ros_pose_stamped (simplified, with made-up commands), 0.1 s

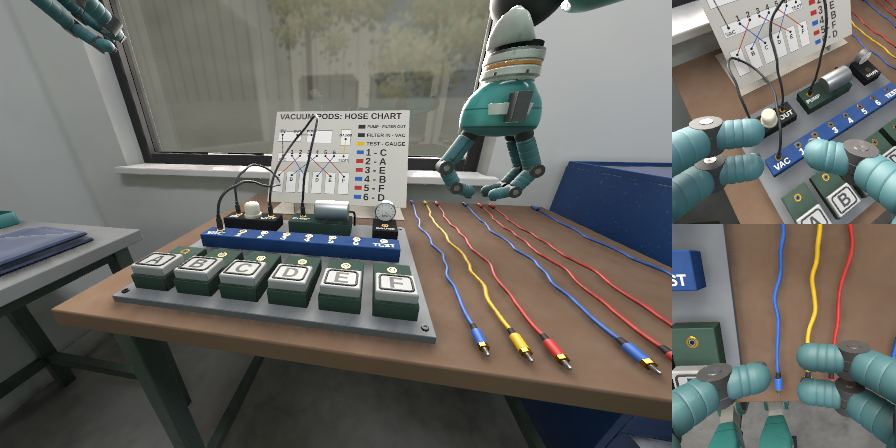R 522 -211 156, -1 0 -100, -13 -99 0, 14, tips 0 -16 129, 12 15 130, -12 15 130. L 598 307 364, 56 -52 -64, -69 -72 -1, 22, tips 0 20 129, 12 -19 130, -12 -19 130. Base. Head 0 23. Camera 201 0 251, 92 0 -39, 0 -100 0
right_pose: {position: {x: 0.5218, y: -0.2109, z: 0.1561}, orientation: {x: 0.998, y: -0.064, z: -0.005, w: 0.002}}
right_gripper: {position: 0.0143}
right_thumb: {thumb_x: 0.0000, thumb_y: -0.0163, thumb_z: 0.1295}
right_index: {index_x: 0.0115, index_y: 0.0153, index_z: 0.1304}
right_middle: {middle_x: -0.0115, middle_y: 0.0149, middle_z: 0.1303}
left_pose: {position: {x: 0.5977, y: 0.3069, z: 0.3635}, orientation: {x: 0.840, y: -0.341, z: 0.393, w: 0.151}}
left_gripper: {position: 0.0223}
left_thumb: {thumb_x: 0.0000, thumb_y: 0.0203, thumb_z: 0.1294}
left_index: {index_x: 0.0115, index_y: -0.0191, index_z: 0.1304}
left_middle: {middle_x: -0.0115, middle_y: -0.0192, middle_z: 0.1303}
base: {forward: 0.0000, left: 0.0000, turn_left: 0.000}
head: {pan: 0.000, tilt: 0.403}

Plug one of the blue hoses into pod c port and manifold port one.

right_pose: {position: {x: 0.5228, y: -0.2099, z: 0.1391}, orientation: {x: 0.998, y: -0.064, z: -0.004, w: 0.002}}
right_gripper: {position: 0.0149}
right_thumb: {thumb_x: 0.0000, thumb_y: -0.0167, thumb_z: 0.1299}
right_index: {index_x: 0.0115, index_y: 0.0155, index_z: 0.1305}
right_middle: {middle_x: -0.0115, middle_y: 0.0152, middle_z: 0.1304}
left_pose: {position: {x: 0.5974, y: 0.3069, z: 0.3638}, orientation: {x: 0.840, y: -0.341, z: 0.394, w: 0.151}}
left_gripper: {position: 0.0225}
left_thumb: {thumb_x: 0.0000, thumb_y: 0.0204, thumb_z: 0.1295}
left_index: {index_x: 0.0115, index_y: -0.0198, index_z: 0.1304}
left_middle: {middle_x: -0.0115, middle_y: -0.0188, middle_z: 0.1301}
base: {forward: -0.0002, left: 0.0000, turn_left: 0.000}
